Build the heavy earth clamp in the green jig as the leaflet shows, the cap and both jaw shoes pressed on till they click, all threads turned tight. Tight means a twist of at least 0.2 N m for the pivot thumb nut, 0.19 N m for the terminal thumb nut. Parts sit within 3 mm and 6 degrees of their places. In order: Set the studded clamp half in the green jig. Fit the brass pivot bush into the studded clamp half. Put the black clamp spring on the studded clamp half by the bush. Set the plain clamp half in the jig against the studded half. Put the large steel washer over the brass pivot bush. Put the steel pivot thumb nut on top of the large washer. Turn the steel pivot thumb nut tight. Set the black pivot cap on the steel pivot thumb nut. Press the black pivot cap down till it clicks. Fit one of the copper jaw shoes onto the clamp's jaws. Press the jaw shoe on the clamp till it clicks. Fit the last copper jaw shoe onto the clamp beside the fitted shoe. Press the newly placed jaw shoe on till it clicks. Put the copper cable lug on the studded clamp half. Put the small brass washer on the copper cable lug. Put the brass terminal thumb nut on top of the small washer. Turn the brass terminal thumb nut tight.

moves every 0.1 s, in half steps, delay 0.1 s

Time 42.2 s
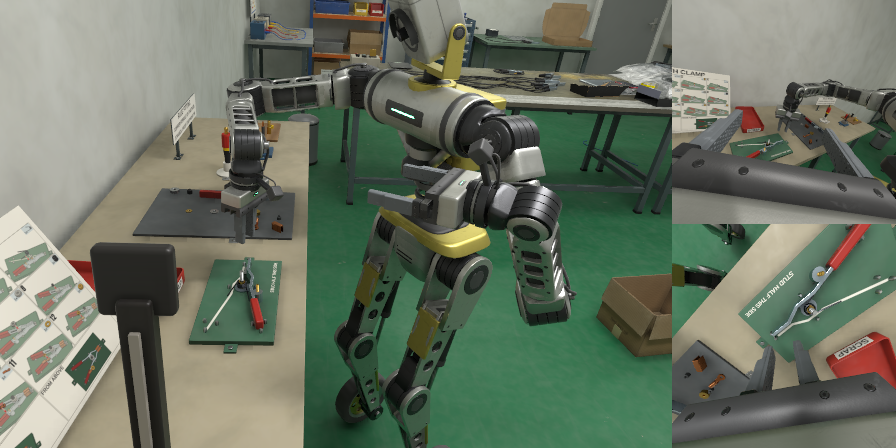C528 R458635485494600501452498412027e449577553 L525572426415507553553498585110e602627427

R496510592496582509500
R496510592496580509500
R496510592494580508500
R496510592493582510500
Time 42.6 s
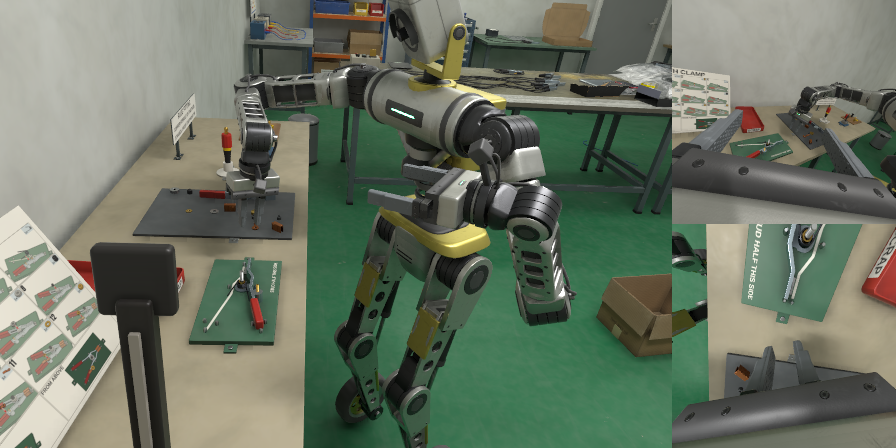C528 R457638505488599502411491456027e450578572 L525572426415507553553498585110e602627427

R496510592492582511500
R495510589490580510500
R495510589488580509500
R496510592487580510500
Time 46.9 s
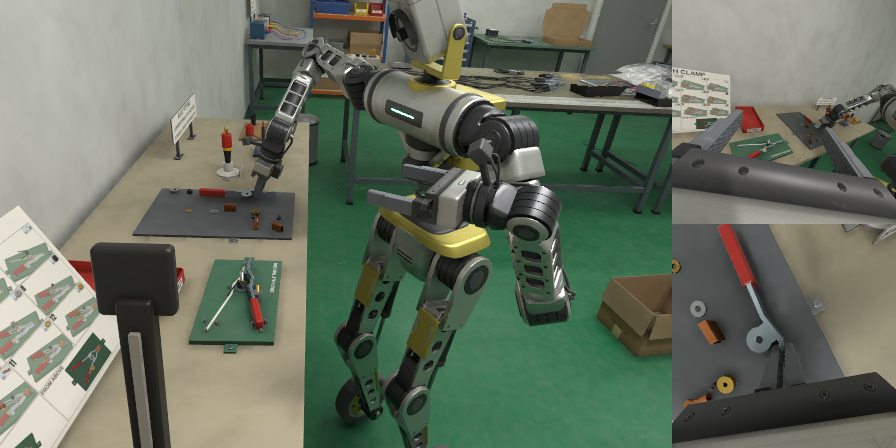C528 R449654579469595507521499598005e492561628 L525572426415507553553498585110e602627427

R499428482498494499500
R500440460500486497500
R501464436500476497500
R501484408501464496500
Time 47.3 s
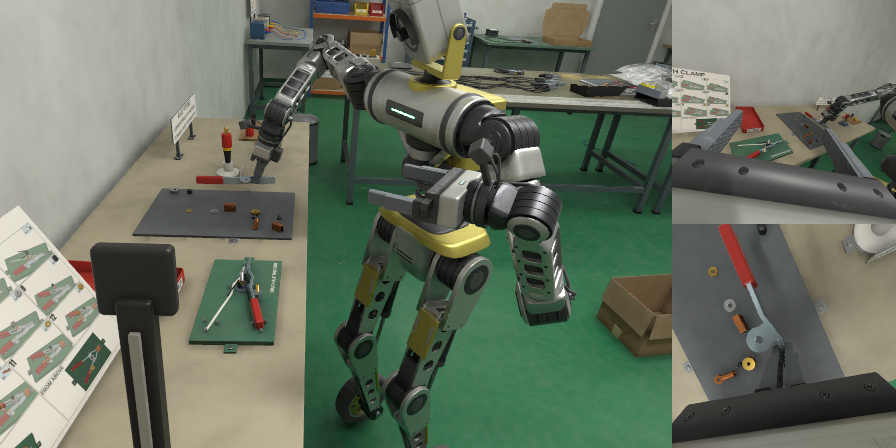C528 R450640570470595504510499599005e494560628 L525572426415507553553498585110e602627427

R504496388502458494500
R504500378499456494500
R504500378498454496500
R503498380498454499500
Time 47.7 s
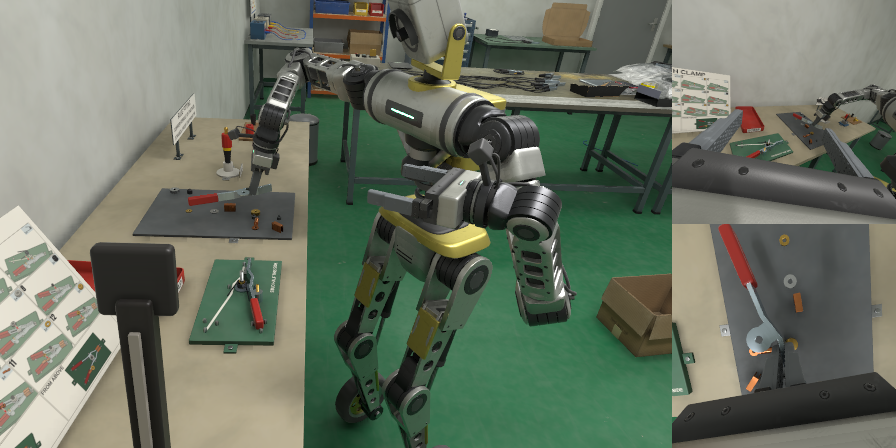C528 R451640548474597496482499598005e479567621 L525572426415507553553498585110e602627427

R503498380498454499500e421534418
R504498378496454499500
R504498378494454501500
R506500379496454502500
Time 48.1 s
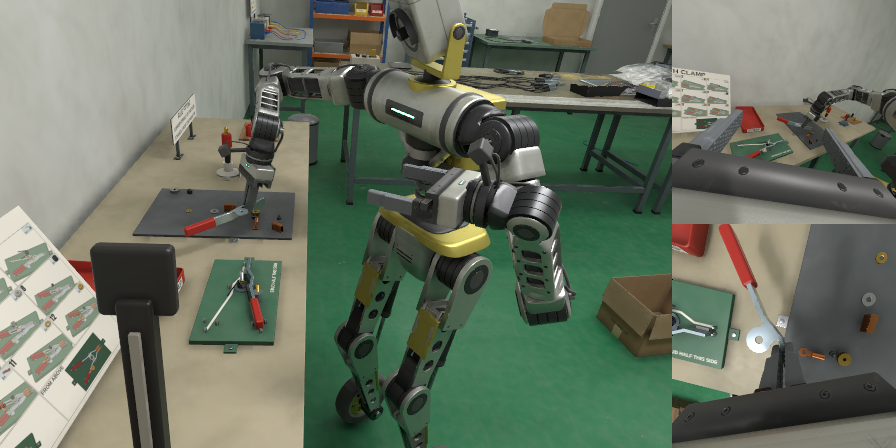C528 R452640518479597485445501583005e459577597 L525572426415507553553498585110e602627427

R506500379495454504500
R506498379495454504500
R505498381494456505500e473508407
R503500390494460505500
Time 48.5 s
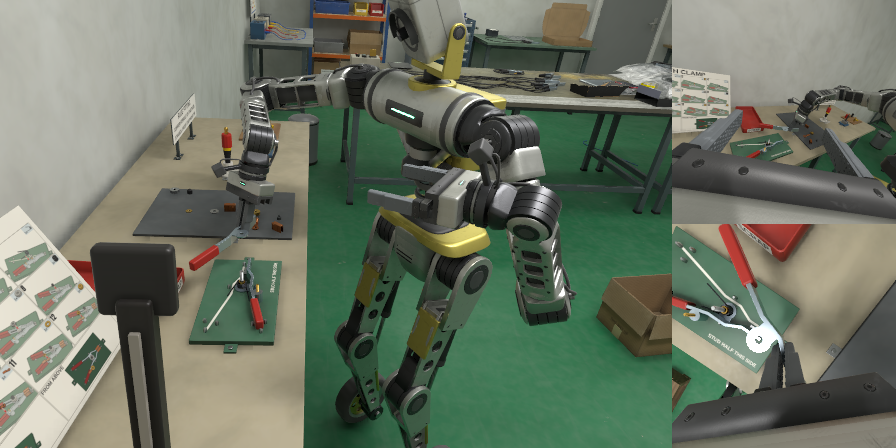C528 R453640495483596478422501562005e452582581 L525572426415507553553498585110e602627427

R504506405494464505500
R503516427494474505500
R502526451495482504500
R501528476496490502500
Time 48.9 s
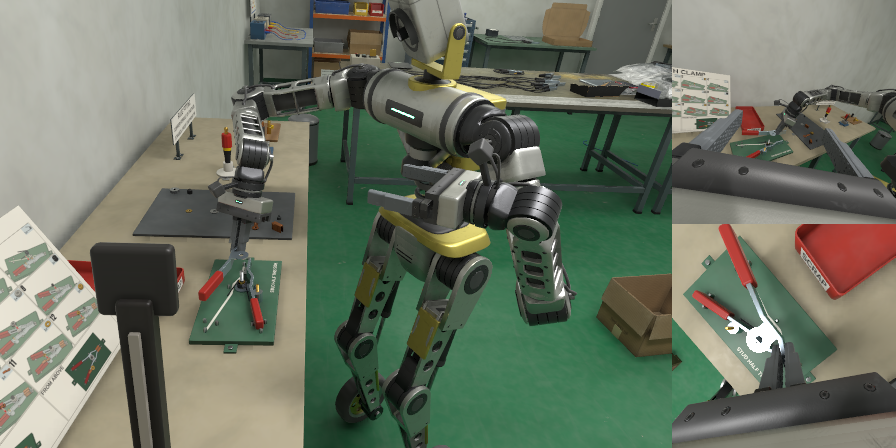C528 R454643474487595470409500541005e450584562 L525572426415507553553498585110e602627427

R499522492
R500512500
hold
hold
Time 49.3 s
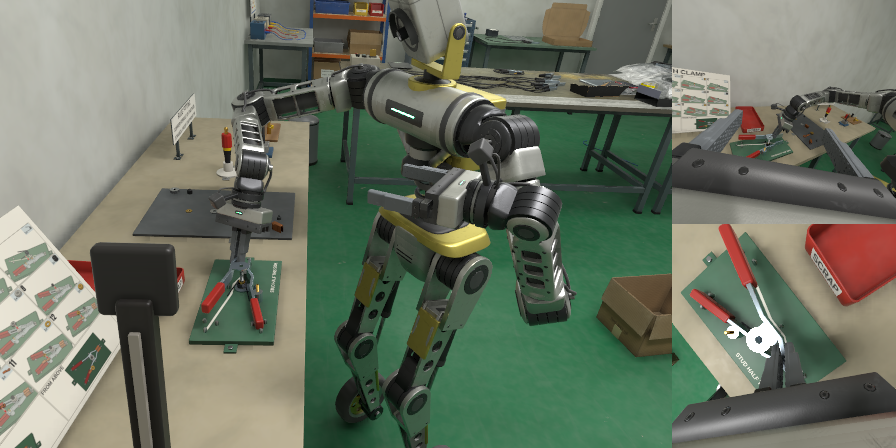C528 R454646474487594469408500539005e450586561 L525572426415507553553498585110e602627427

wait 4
R500502500
R500506500
R500510500501500498500
R498510499
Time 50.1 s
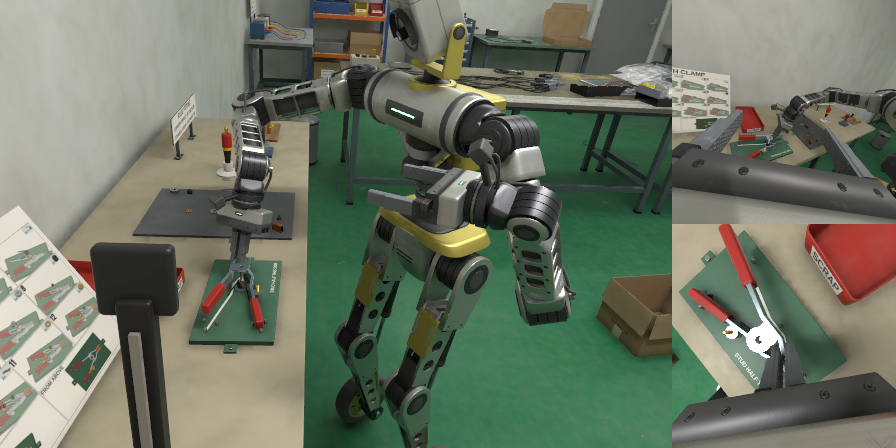C528 R454648474487594470408500539005e450587561 L525572426415507553553498585110e602627427

R500510500
R500510500
R500512500
R500512500
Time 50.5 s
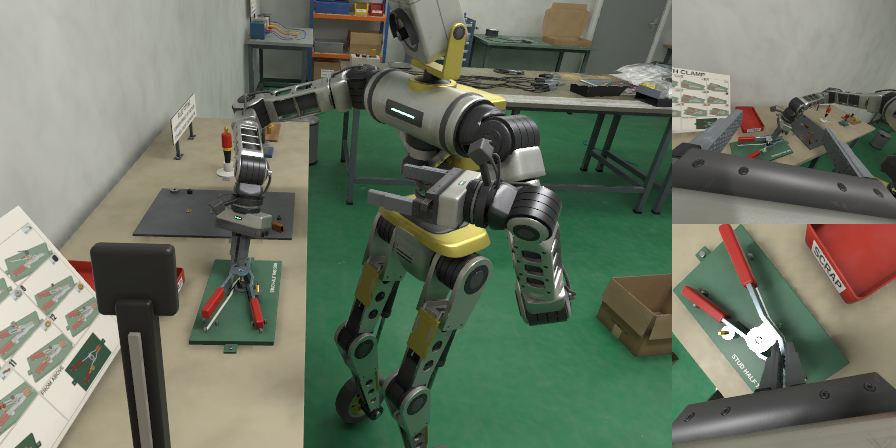C528 R454650473487595470408500539005e451587561 L525572426415507553553498585110e602627427

R500510500
R500510500
R500510500
R500510500
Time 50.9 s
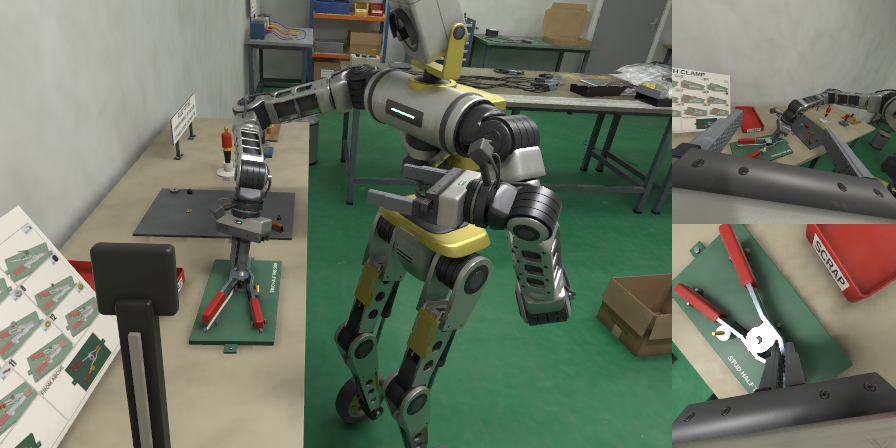C528 R454653473487595470408500539005e451589561 L525572426415507553553498585110e602627427

R500510500
R500510500
R500510500
R500510500
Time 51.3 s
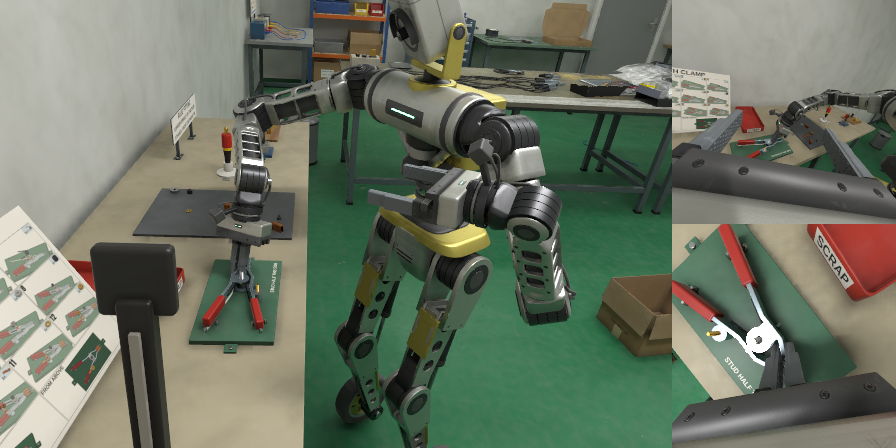C528 R454655474488595470408500539005e451590561 L525572426415507553553498585110e602627427

R500506500
hold
hold
R500502500500500500510
hold
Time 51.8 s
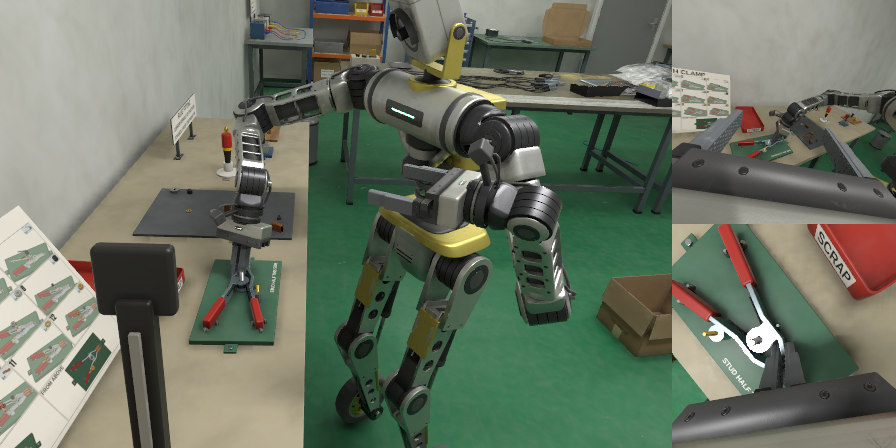C528 R454656473487595470408500539007e452590560 L525572426415507553553498585110e602627427

hold
hold
R502488504
R503470510
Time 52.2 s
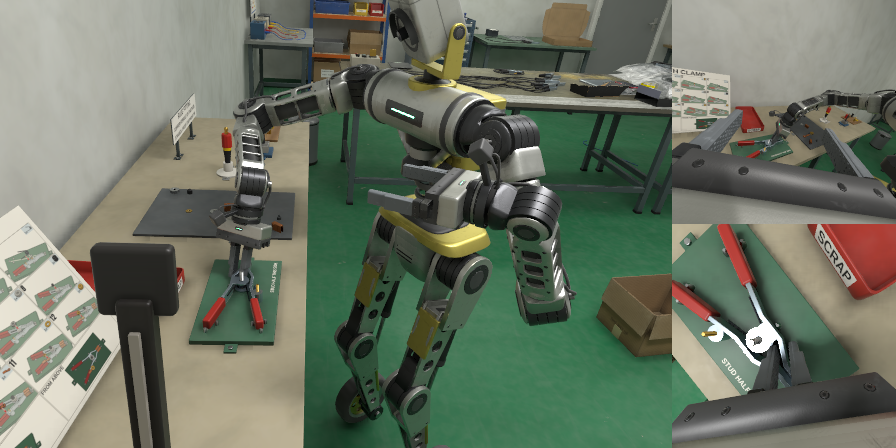C528 R454656474487595470408500539015e452590560 L525572426415507553553498585110e602627427

R507444518
R511418528e489456532
R507414540500506500500
R496436555501514498500
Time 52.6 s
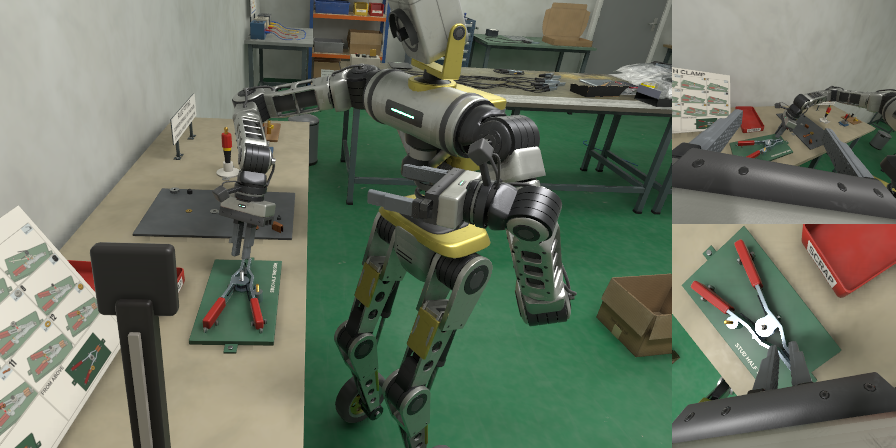C528 R456640480486594470409500541015e450582567 L525572426415507553553498585110e601627427

R483466572502524497500
R466492592505536496500
R458512606505544496500
R454518613504546498500
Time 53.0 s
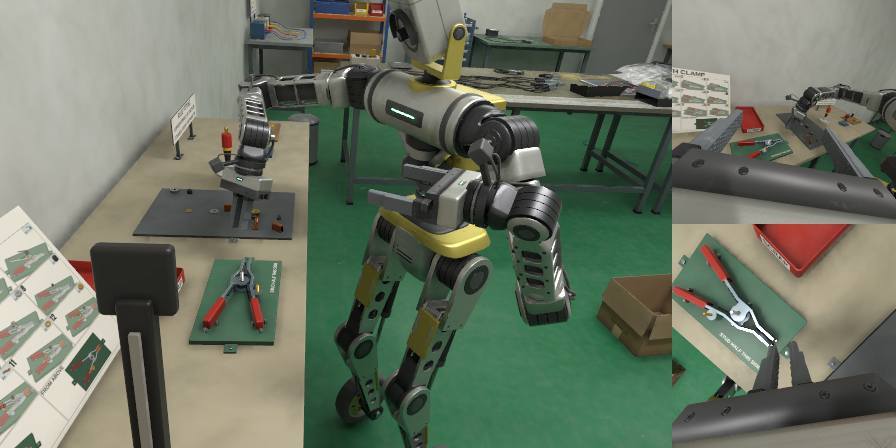C528 R451636496483595475419501559015e451579579 L525572426415507553553498585110e601627427

R453520615503548500500
R450518615502550501500
R452518617502550501500
R452520617500550503500
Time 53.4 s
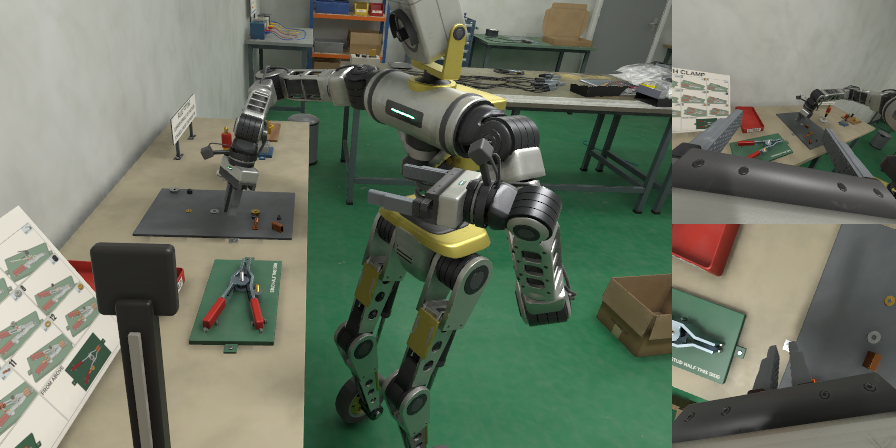C528 R440640521475596484446500584015e460577599 L525572426415507553553498585110e601627427

R454518611499546504500
R458516601499542504500
R464514588499536504500
R471512571499530504500
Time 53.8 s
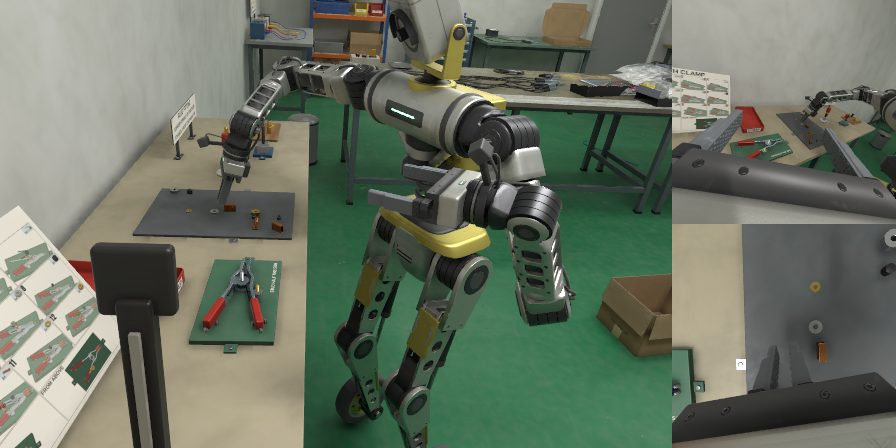C528 R429644547468595494480500598015e472572615 L525572426415507553553498585110e601627427

R477508553499522504500
R486506535500514503500
R493502520500508503500
R497500508
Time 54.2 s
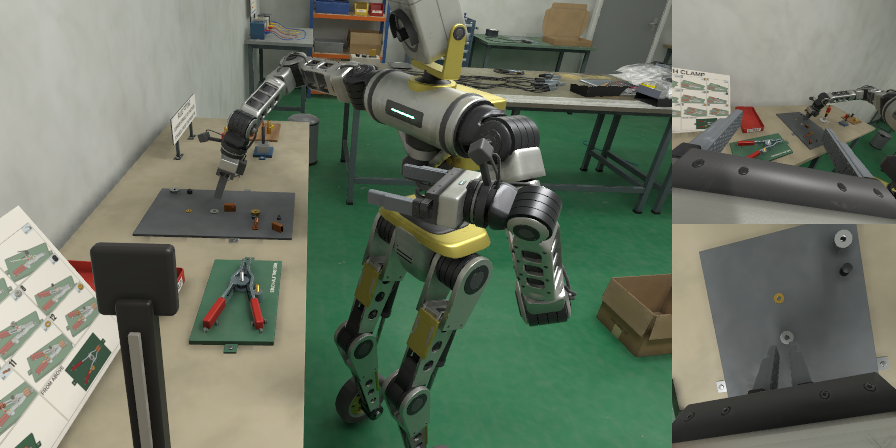C528 R426646555466594497492500600015e475570618 L525572426415507553553498585110e601627427

hold
hold
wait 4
R500500500500500500521
hold
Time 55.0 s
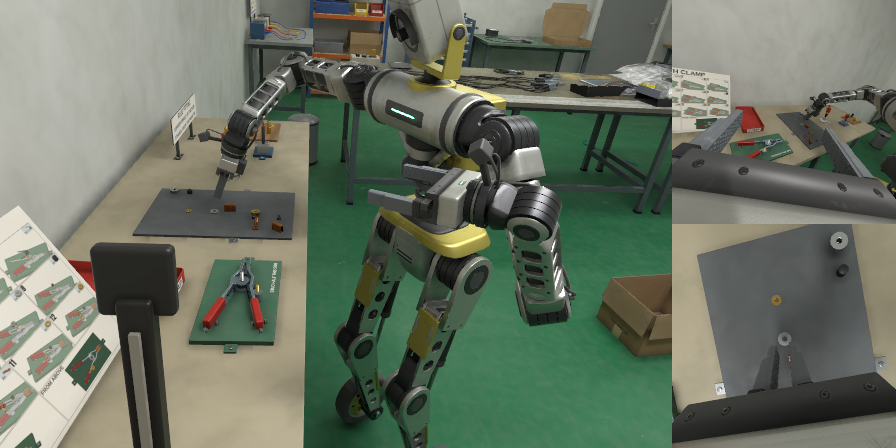C528 R426645556465594497493500600015e476570618 L525572426415507553553498585110e601627427

hold
hold
R498506499
R494518498
R490532500
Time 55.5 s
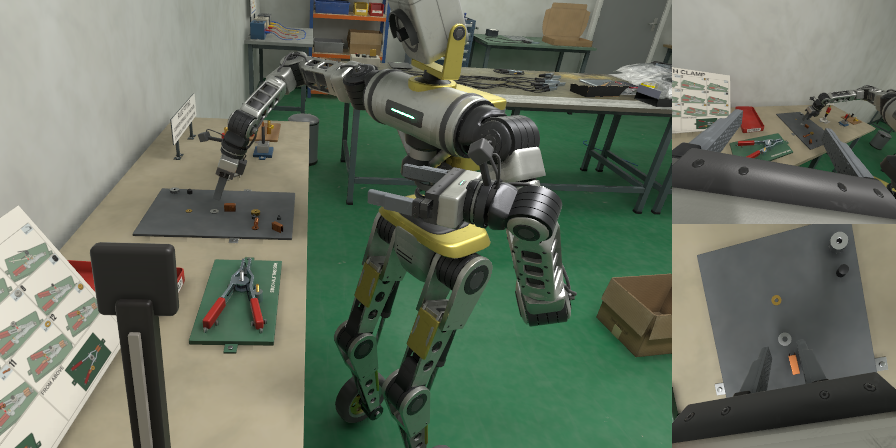C528 R425646555465594497493500600036e475570617 L525572426415507553553498585110e601627427

R487542500500502500500
R486542499
R487534500
R491524498
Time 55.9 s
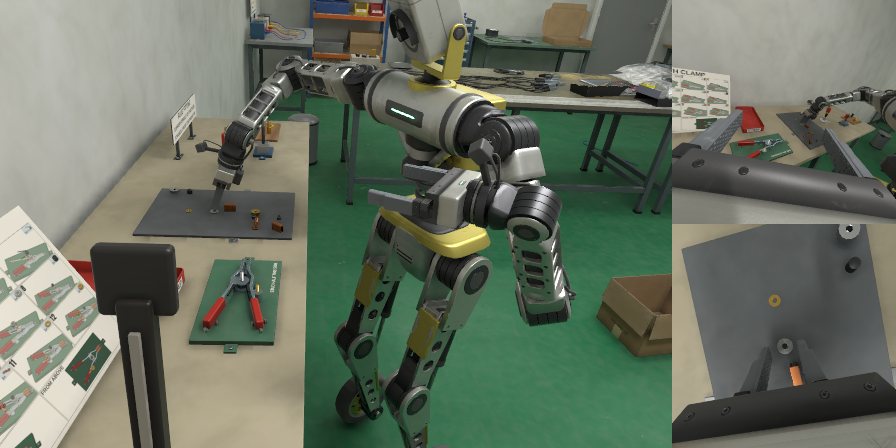C528 R422655555465594498494500600036e472574614 L525572426415507553553498585110e601627427

R496516499
R497510500
hold
hold
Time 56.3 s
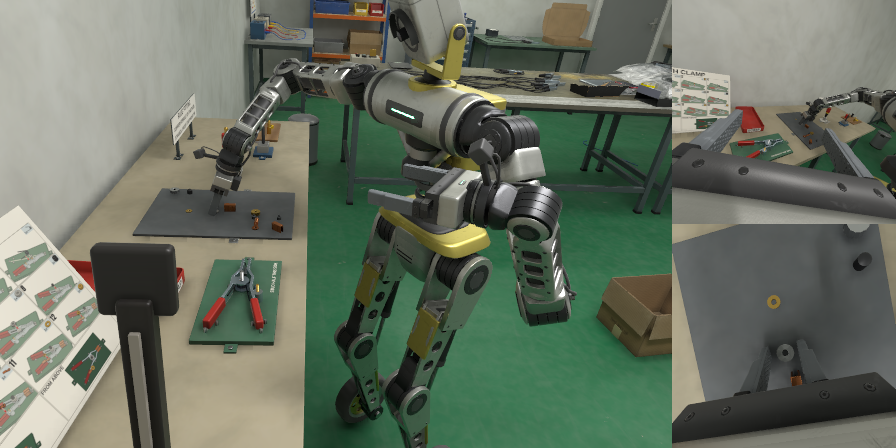C528 R422658555465594498494500600036e471574614 L525572426415507553553498585110e601627427

hold
R499504502500500500464
hold
hold
hold
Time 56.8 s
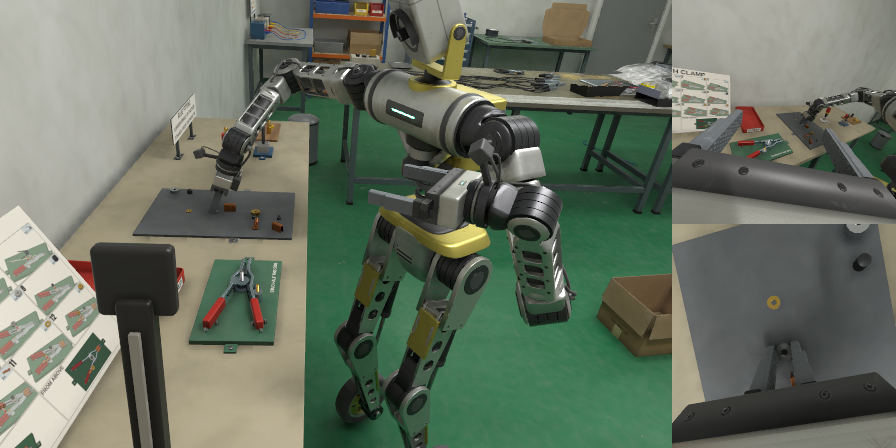C528 R421658555465594497494500600021e471574614 L525572426415507553553498585110e602627427

hold
hold
R500484500
R500462500
R502438491501498498500
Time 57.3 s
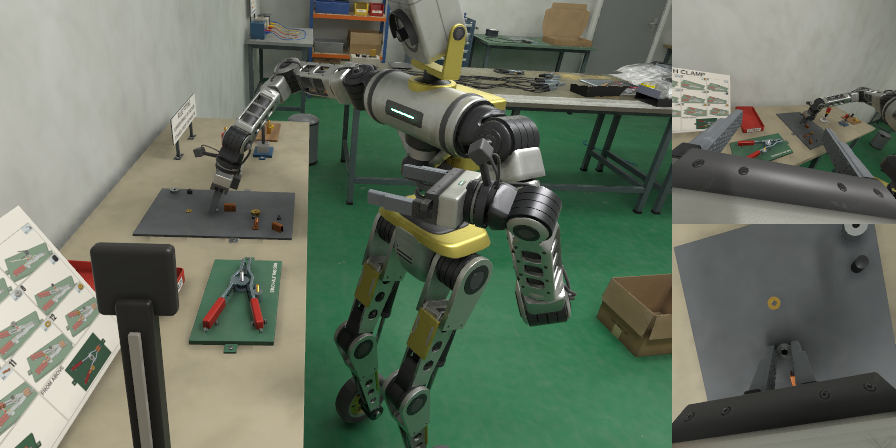C528 R421655555465594498494500600021e472574614 L525572426415507553553498585110e601627427

R506428482501496498500
R516442459500490497500
R525464436500484497500e476500479
R533484413501478498500
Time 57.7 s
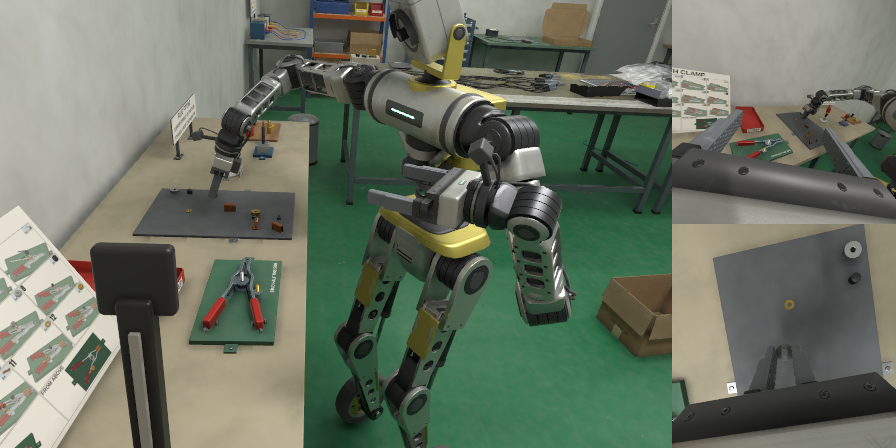C528 R424642549467594496488500599021e472572615 L525572426415507553553498585110e601627427

R538496393501474498500
R544502385500472497500
R546500387498470499500
R546500387498470499500
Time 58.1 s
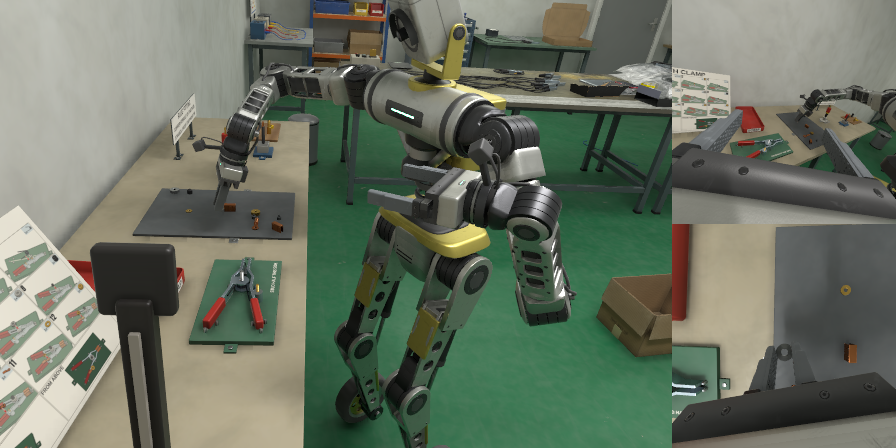C528 R434641523470595489466500594021e460577600 L525572426415507553553498585110e601627427

R544500385498472499500e456520412
R542500384498472499500e461516405
R544500385499470502500e469516401
R546500387499470502500
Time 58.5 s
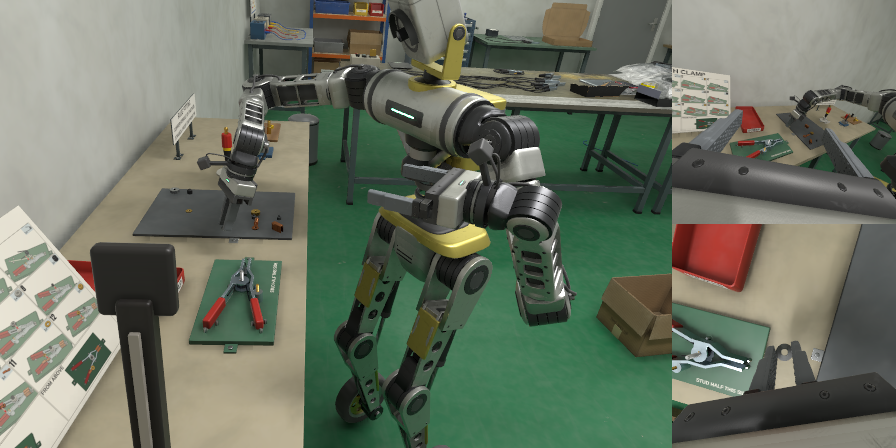C528 R443641501473595483448501586021e453580584 L525572426415507553553498585110e601627427

R544498388497472500500
R540498397497474500500
R536500409498478503500
R529502424498482503500
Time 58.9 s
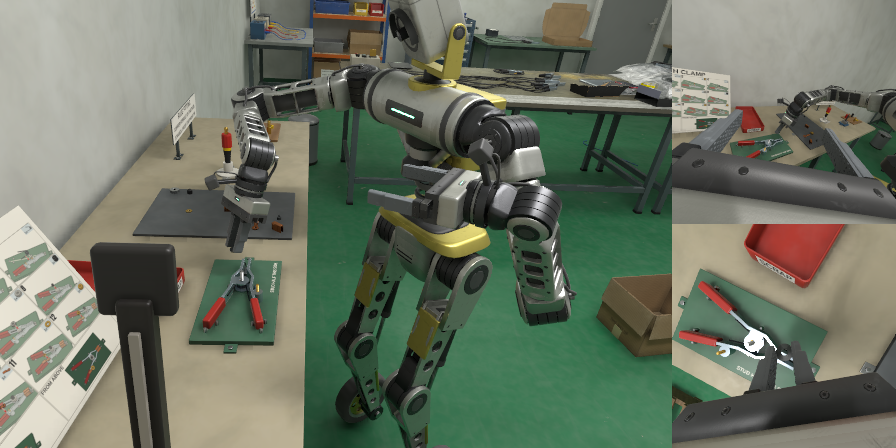C528 R453641475476594476431500572021e450585558 L525572426415507553553498585110e602627427

R523504440499486502500
R513508462497490500500
R507510480497494500500
R503508492
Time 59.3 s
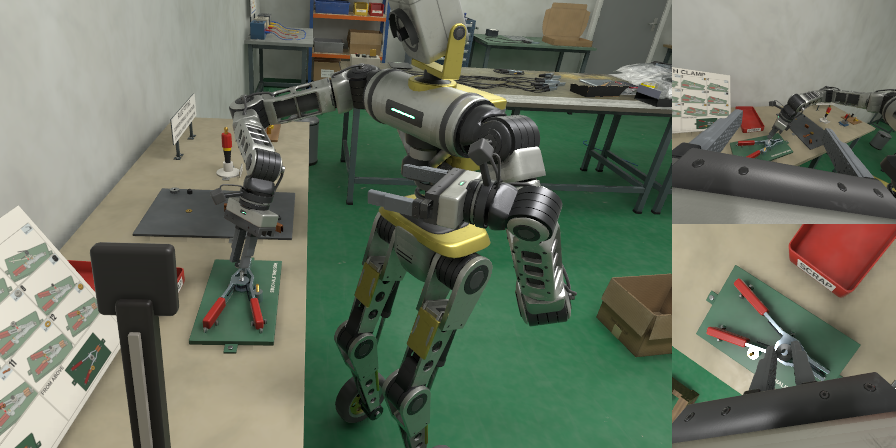C528 R457642466477594473425501566021e451586550 L525572426415507553553498585110e602627427

hold
hold
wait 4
R500502500502500501500
R502506501
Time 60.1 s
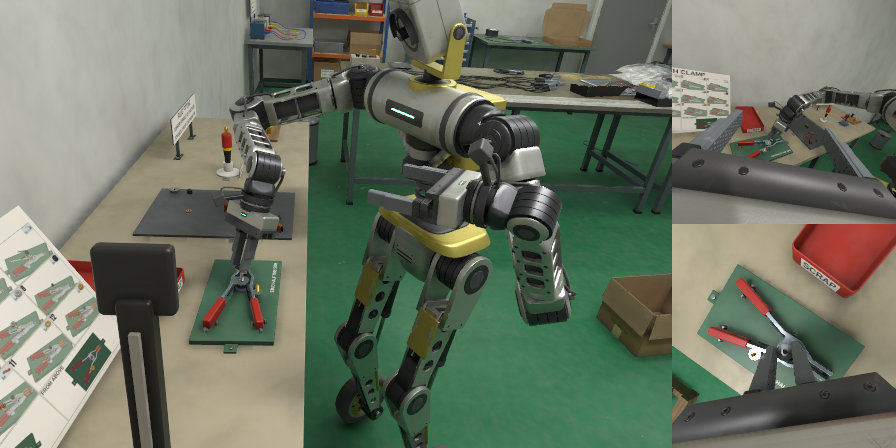C528 R457643465477594473425501566021e451587550 L525572426415507553553498585110e602627427

R502510501503498500500
R502512501
R502512501500500500500
R500512500
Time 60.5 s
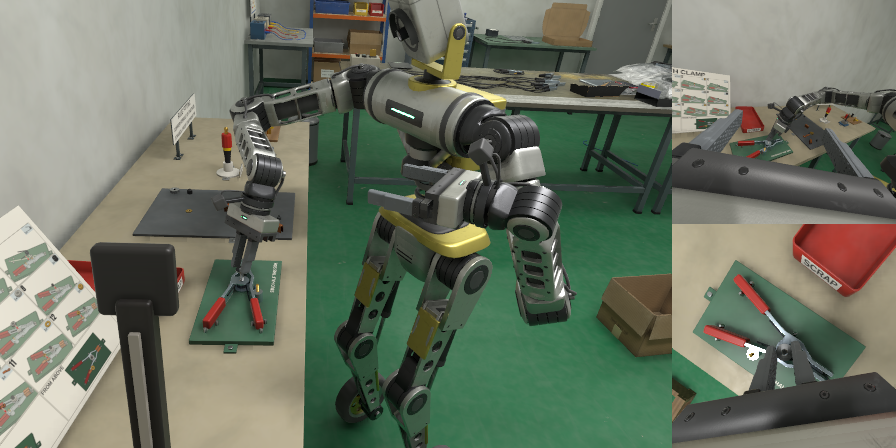C528 R457645466478594474424500565021e451587549 L525572426415507553553498585110e602627427

R500510500
R500510500
R500510500e500498497
R500512500
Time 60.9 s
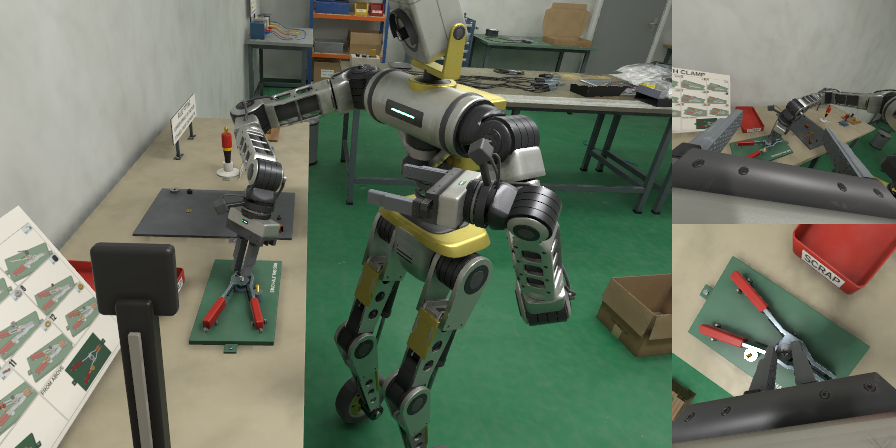C528 R458648466477594474424500566021e452588549 L525572426415507553553498585110e602627427

R500510500
R500512500
R500512500
R500510500
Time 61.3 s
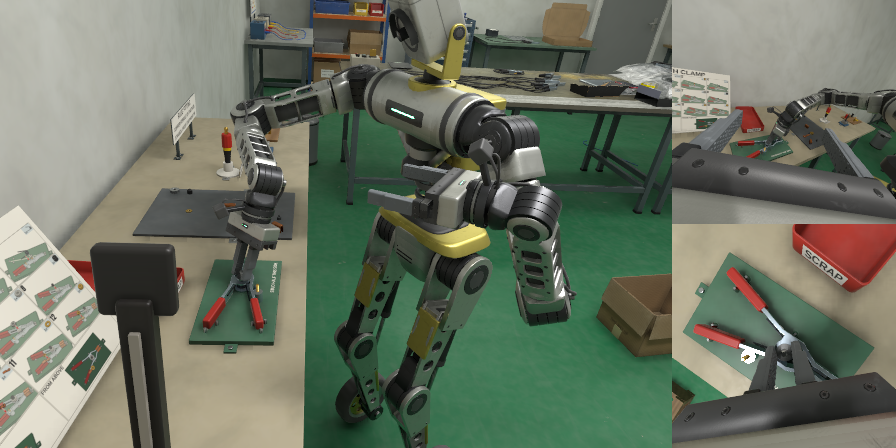C528 R458650466477594474425500566021e452589549 L525572426415507553553498585110e601627427

R500506500
hold
hold
R500502500500500500515
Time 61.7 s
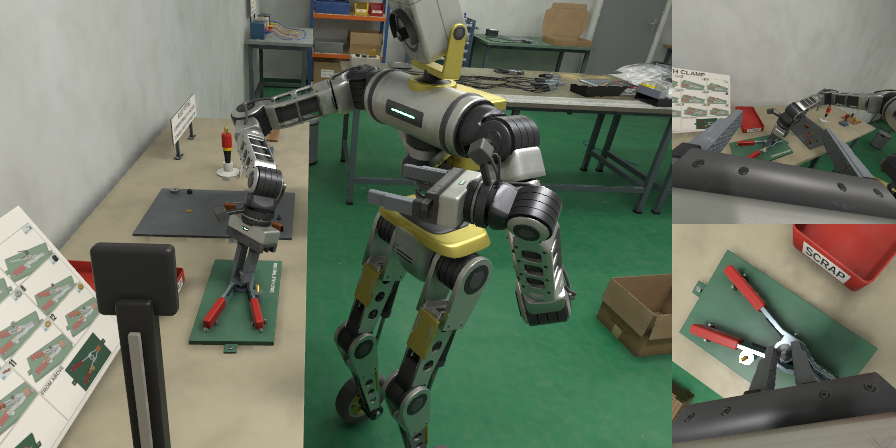C528 R458651466477594474424500566021e452589549 L525572426415507553553498585110e601627427

hold
hold
hold
R503492502
R507472508
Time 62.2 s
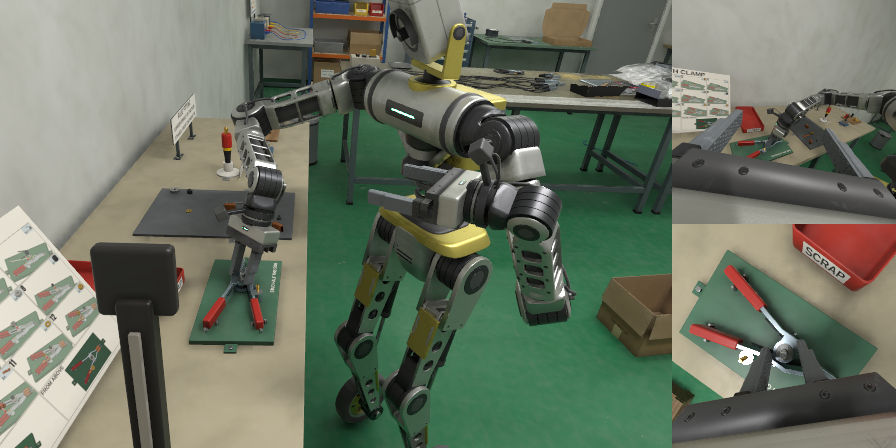C528 R458651466477594474424500566036e452589549 L525572426415507553553498585110e602627427

R508448516
R511430528
R503432542503500500500
R483454560506502502500
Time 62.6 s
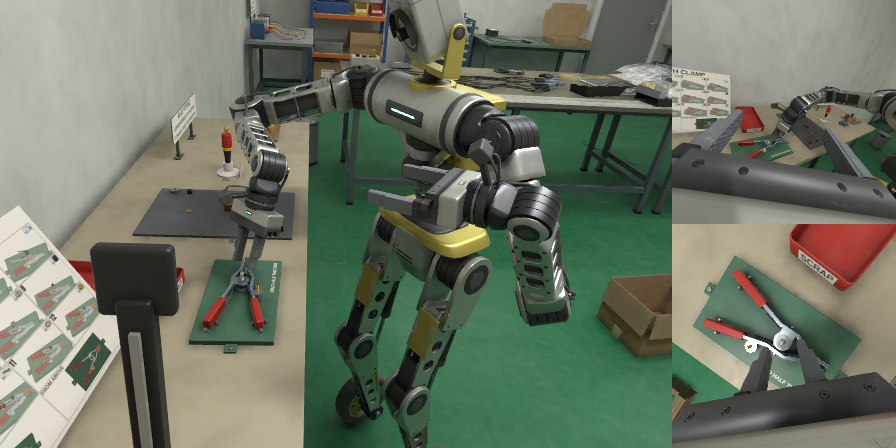C528 R460639471477594474424500565036e450583555 L525572426415507553553498585110e601627427

R464480578508502503500
R446498595508500503500
R435508606509502504500e510482600
R432512609509502504500e517476600
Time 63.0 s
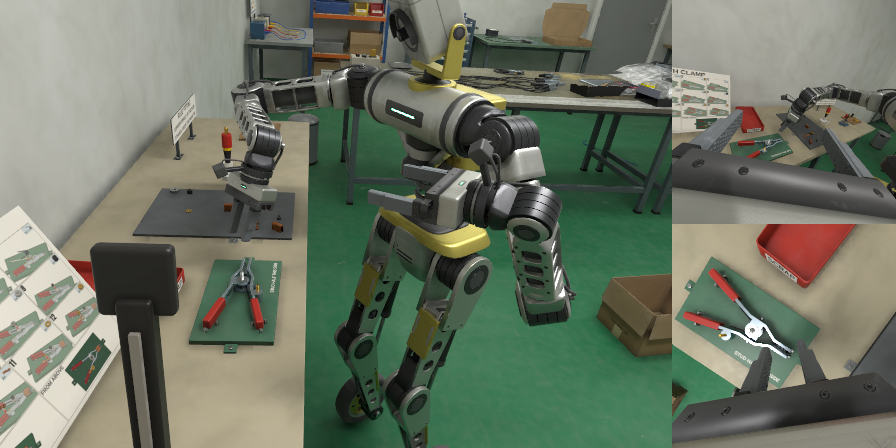C528 R452635486475594479425495566036e449580568 L525572426415507553553498585110e601627427

R434512608509502504500
R434512608511502506500
R434512611511502506500
R432512609509502504500
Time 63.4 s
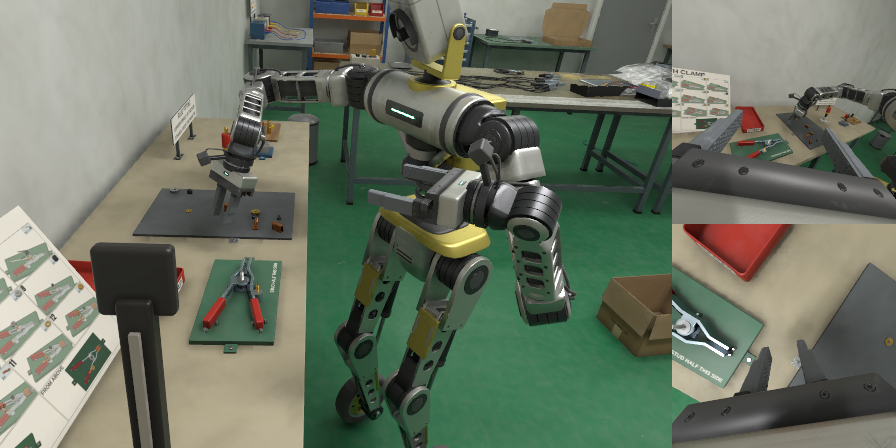C528 R437637510471595486426487566036e454576589 L525572426415507553553498585110e601627427

R432512609509502504500
R434510608511502506500
R434510608511502506500
R434510608509502504500
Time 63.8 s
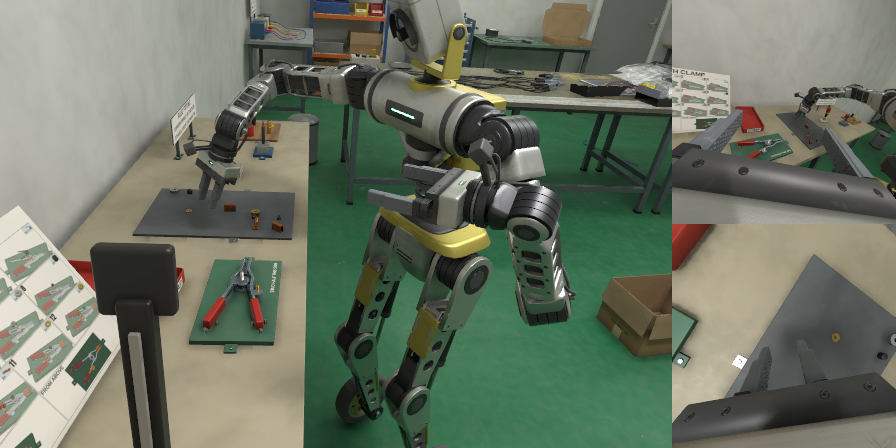C528 R420640537467594494428479566036e465573607 L525572426415507553553498585110e601627427

R432510609509502504500
R432510609510502507500
R436512605510502507500
R439510597509502504500
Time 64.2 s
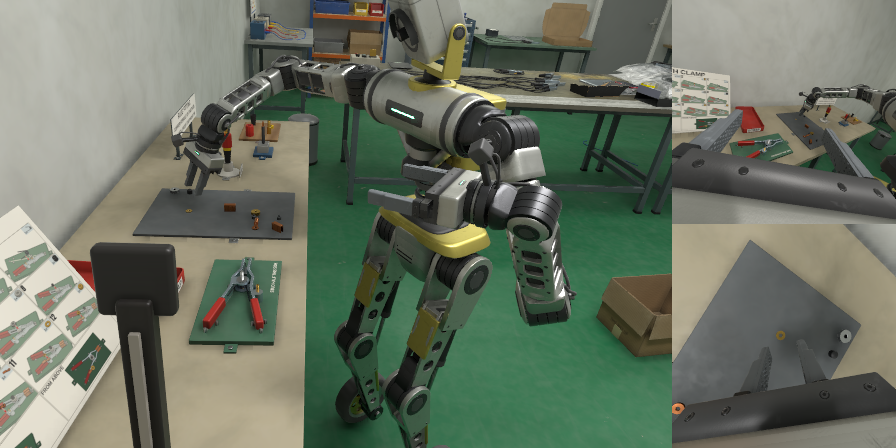C528 R407642558464593500430472566036e470571613 L525572426415507553553498585110e601627427

R446508585508502503500
R457506570505500504500
R467504553505500504500
R478502536
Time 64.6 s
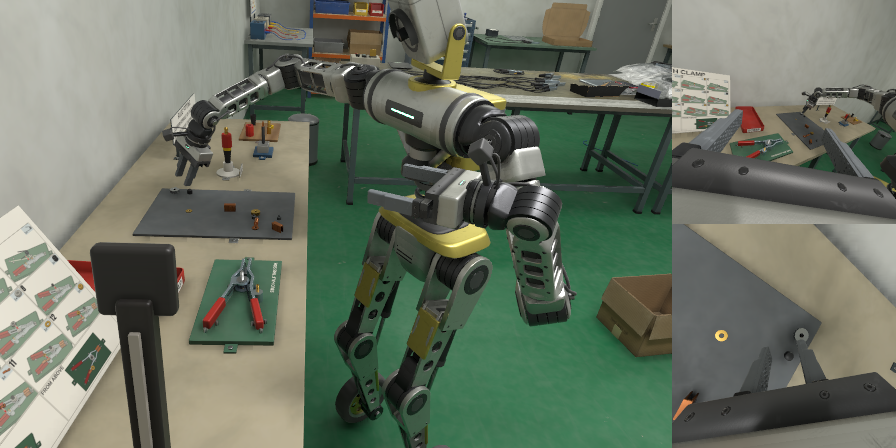C528 R395644578461592506431467564036e472571615 L525572426415507553553498585110e601627427

R488502519
R497500508502500501500
R499500502
hold
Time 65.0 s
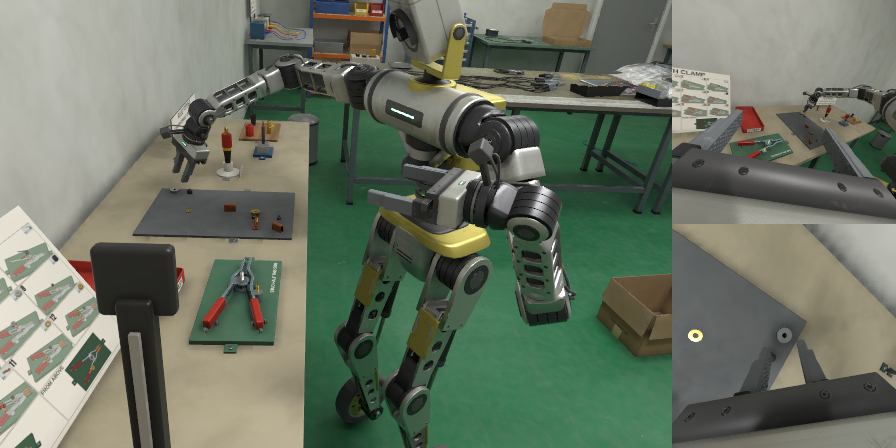C528 R392645582460591507432465564036e472571615 L525572426415507553553498585110e601627427

hold
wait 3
R496506502497500490504
R490512503496502479500e475506476
R483520502495502466500e459510454
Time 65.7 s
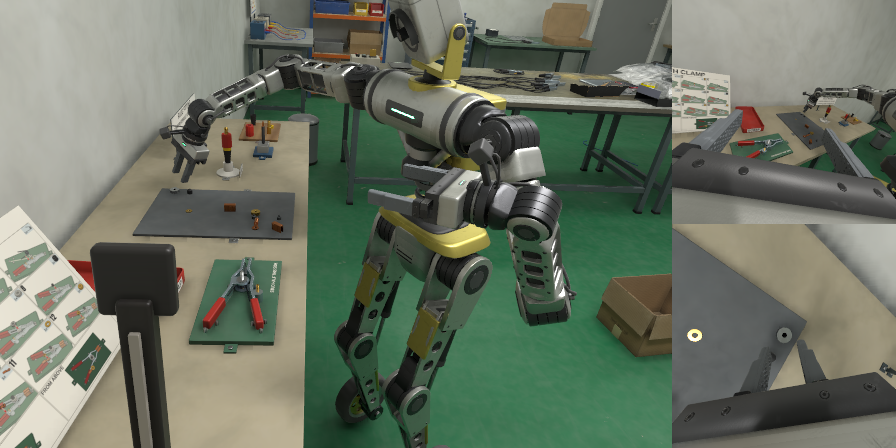C528 R392645582463592507431467564036e471571614 L525572426415507553553498585110e601627427

R480524503493500457500e442518431
R482528501491500458500
R484526501493500467500
R492528501496500479500
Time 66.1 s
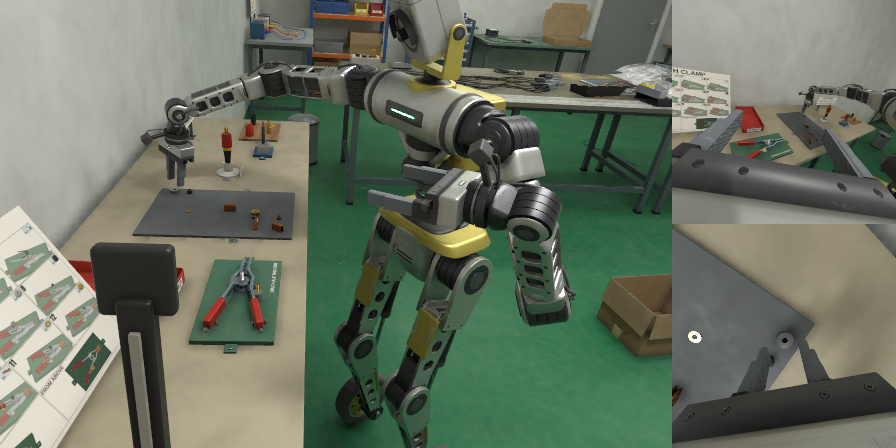C528 R388651582494600501425495566040e458577596 L525572426415507553553498585110e601627427

R498530503
R499524504
R499516504
R499508502
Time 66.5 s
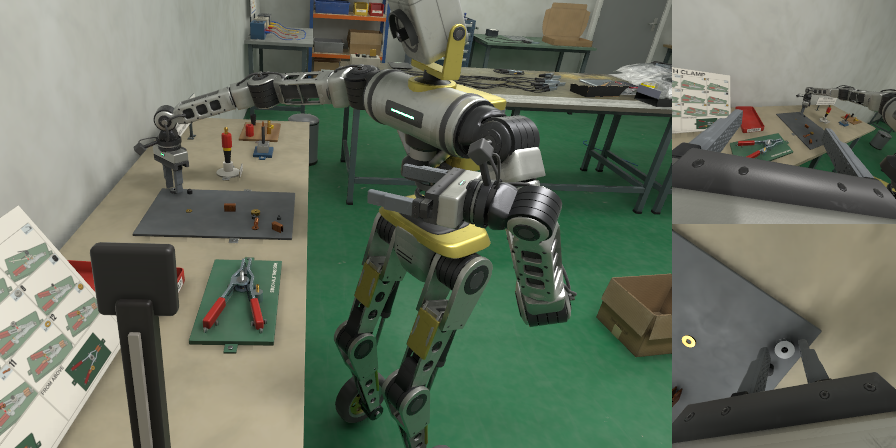C528 R387656583500600500425500566040e456580591 L525572426415507553553498585110e601627427

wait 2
R500500500
hold
R500500500500500500460
hold
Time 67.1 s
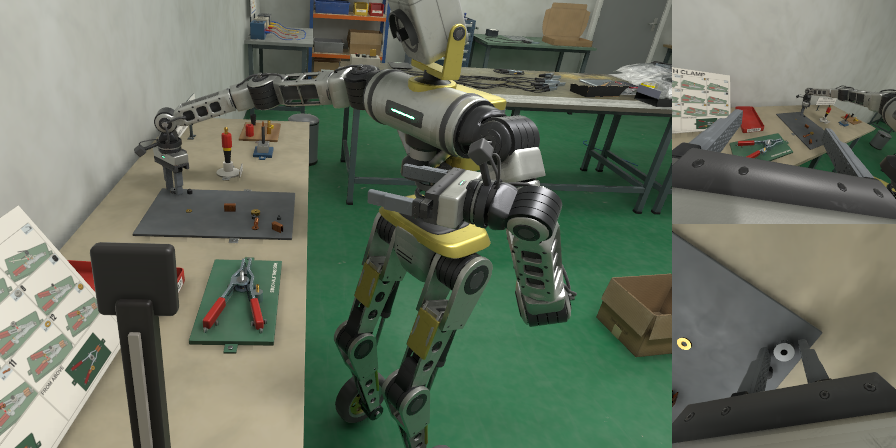C528 R387658583500600500425500566038e456580591 L525572426415507553553498585110e601627427

hold
hold
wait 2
R499478502503500510500
R500454500504500518500
